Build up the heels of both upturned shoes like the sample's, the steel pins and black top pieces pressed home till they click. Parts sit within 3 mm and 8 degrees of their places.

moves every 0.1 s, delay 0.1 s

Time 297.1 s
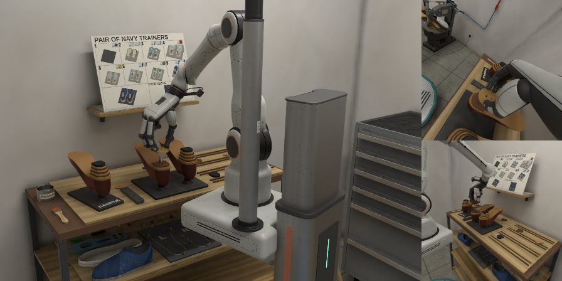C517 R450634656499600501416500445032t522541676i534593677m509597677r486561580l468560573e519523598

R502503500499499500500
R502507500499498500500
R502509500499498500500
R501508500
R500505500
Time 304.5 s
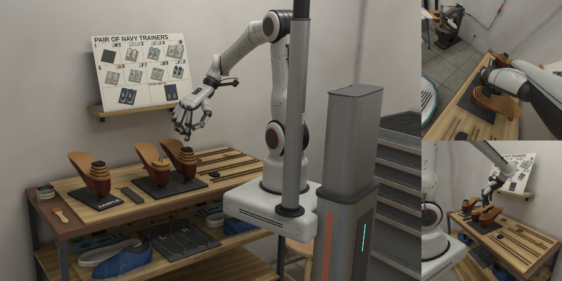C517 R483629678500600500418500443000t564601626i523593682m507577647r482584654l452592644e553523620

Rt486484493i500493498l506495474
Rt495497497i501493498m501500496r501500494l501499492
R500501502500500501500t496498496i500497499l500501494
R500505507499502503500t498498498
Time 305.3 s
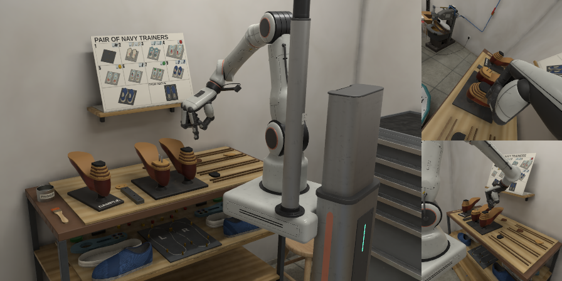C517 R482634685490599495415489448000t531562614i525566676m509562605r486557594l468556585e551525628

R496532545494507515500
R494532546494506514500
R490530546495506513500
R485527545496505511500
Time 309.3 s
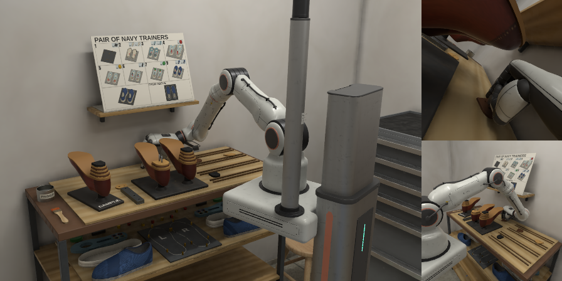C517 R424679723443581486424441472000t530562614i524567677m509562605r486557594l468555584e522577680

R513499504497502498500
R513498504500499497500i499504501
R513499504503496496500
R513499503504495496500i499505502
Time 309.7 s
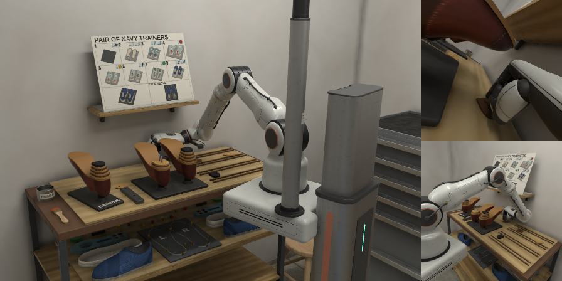C517 R429678725445582485422443474000t530562614i525566676m509562605r486557594l468555584e524576680

R511498503504496496500i499506502
R509498502503497497500i499504501
R505496501i500499500
R501493499
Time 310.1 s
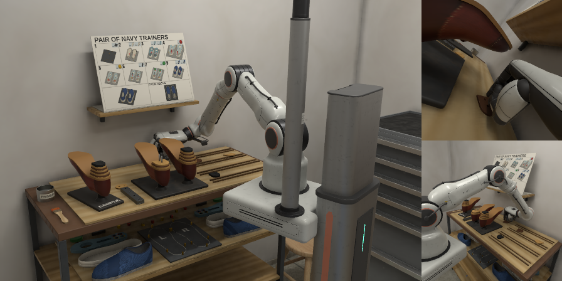C517 R434678726450585486421448466000t530562614i524572678m509562605r486557594l468555584e525574680

R499487499i501497499
R500483499
R502485500
R502490500
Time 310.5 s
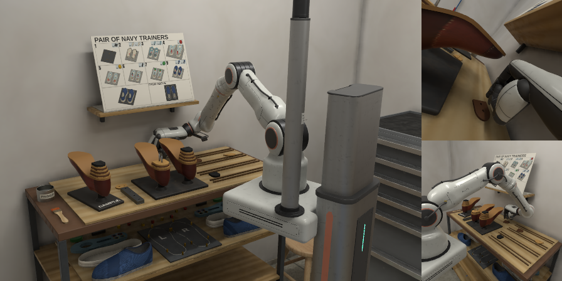C517 R434672726450585487421448466000t530562614i525568677m509562605r486557594l468555584e526570679

Ri500499500
hold
Ri499500500
hold
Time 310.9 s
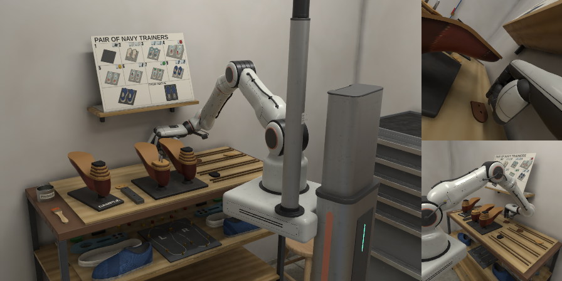C517 R434672726450585486421448466000t530562614i524567677m509562605r486557594l468555584e526570678

R501498499
R503498500499502499500i500501500
R506497500498505497500
R508496501495510495500
R508496501492516494500
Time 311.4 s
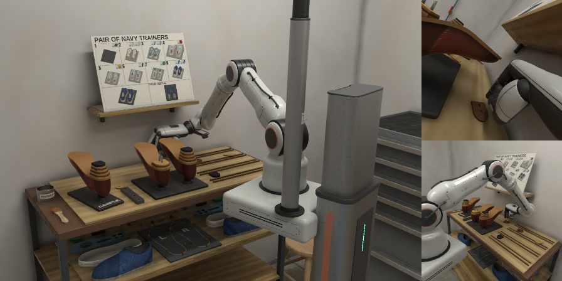C517 R435671727452586487418450472000t530562614i525565676m509562605r486557594l468555584e528566677

R508497502489519493500i500502501
R507497503488521493500
R505498504488521494500
R503499504488521496500i499502501
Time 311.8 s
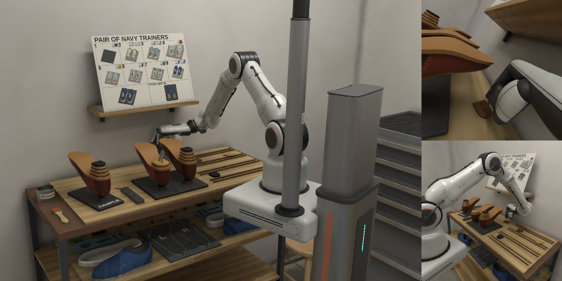C517 R438670728456588485410456502000t530562614i525566676m509562605r486557594l468555584e530560673

R501500505487521497500
R500500505487521498500
R498501505487521500500
R496502505488519501500
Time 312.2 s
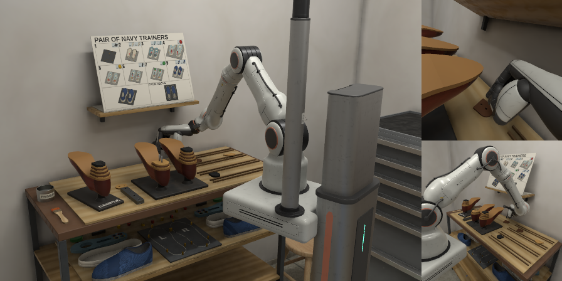C517 R439671730454586480416466543000t530562614i524568677m509562605r486557594l468555584e530555669

R493502504491514501500
R490501503495510501500
R488499499
R489498495500501500500
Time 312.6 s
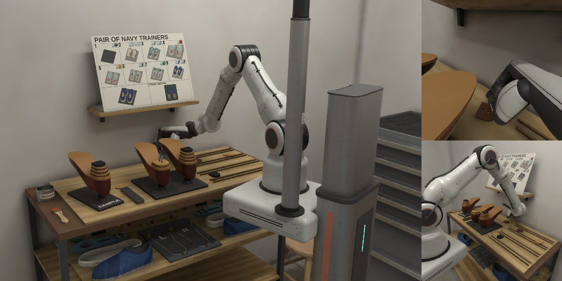C517 R435672732449583478427471562000t530562614i524568677m509562605r486557594l468555584e528555668

R493499496
R498501498
hold
hold
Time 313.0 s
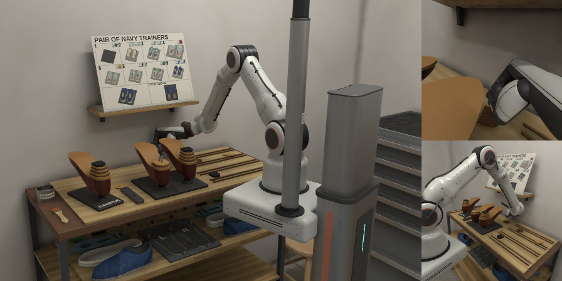C517 R432672731449583478427471562000t530562614i524568677m509562605r486557594l468555584e527555667

hold
R500503498
R499507497500501500500
R499511495
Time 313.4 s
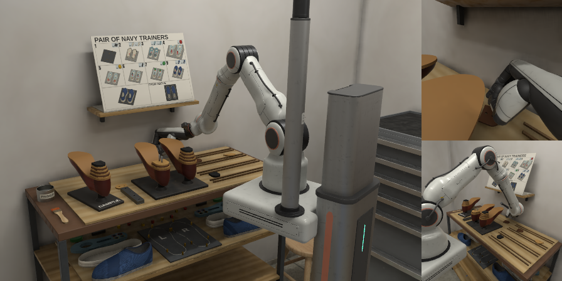C517 R432673731449583478427471562000t530562614i524568677m509562605r486557594l468555584e527555668

R499512494501501501500
R498512495
R497509497
R502504498
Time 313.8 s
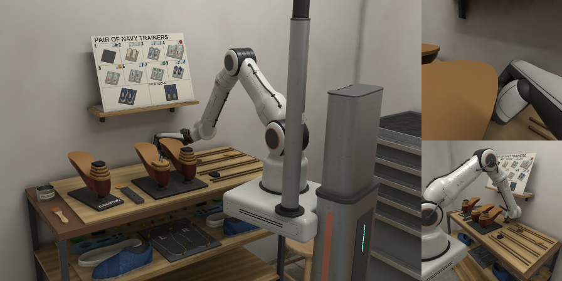C517 R431679729448583480428470563000t530562614i525567676m509562605r486557594l468555584e524558669

R508501498i500499500
R513501498
R517501499i500498499
R518500499
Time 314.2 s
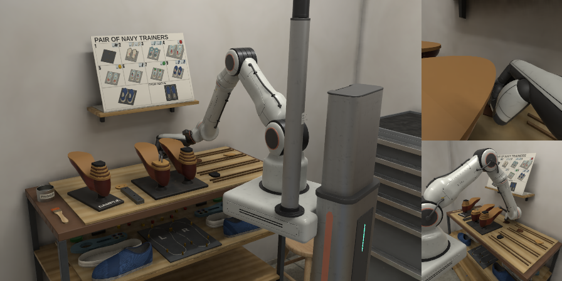C517 R434679729447583480428470563000t530562614i524568677m509562605r486557594l468555584e526557669

R518500499
R517500499
R517500499
R517500498i500503501
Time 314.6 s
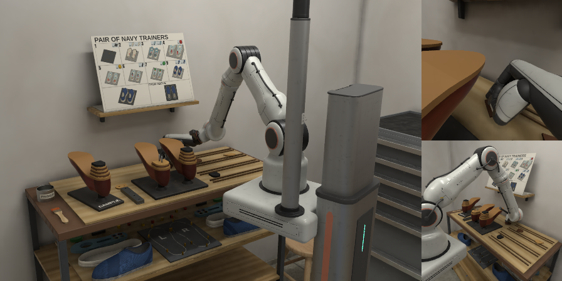C517 R442679729447583480429470563000t530562614i525565676m509562605r486557594l468555584e529556669

R516500499
R514500499i499504501
R511500499i499504501
R506497499
